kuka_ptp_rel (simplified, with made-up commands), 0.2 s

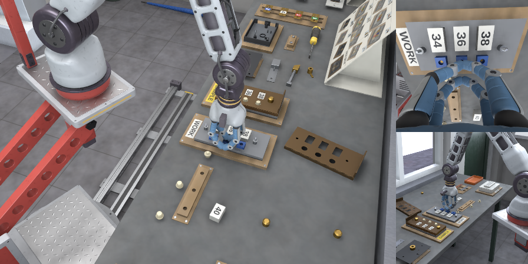R joints 66 36 123 0 21 0, 442 -415 49, 0 0 -100, 41 -91 0, 0, tips 18 -2 145, 18 7 145, -18 4 146, -18 -5 146. Torso joints 459. Base. Camera -115 -864 830, 49 49 -72, 71 -70 1

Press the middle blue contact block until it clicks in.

PTP_REL {A1 -0.02, A2 0.53, A3 0.02, A4 -0.01, A5 -0.53, A6 0.03}
SET_thumb({thumb_x -0.2, thumb_y -12.7, thumb_z 9.5})
SET_index({index_x 0.0, index_y 16.0, index_z 15.1})
SET_middle({middle_x 0.0, middle_y 15.6, middle_z 16.5})
SET_ring({ring_x 0.0, ring_y -16.1, ring_z 16.1})
